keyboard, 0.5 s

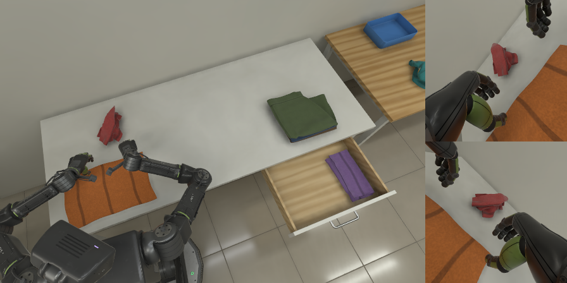R -431 1156 485, -8 99 14, -52 -16 84, 41, tips 14 19 124, 21 75 125, 4 75 125, -12 76 122, -27 77 109. L -615 1160 426, -9 98 15, 2 15 -99, 42, tips 15 -18 124, 21 -75 125, 4 -75 125, -13 -76 122, -28 -78 109. Base. Camera 2066, -2 90 43, 100 2 0

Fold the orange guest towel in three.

R> d1 f1 w1 L> d1 w1 x1 B -5 7 1.9
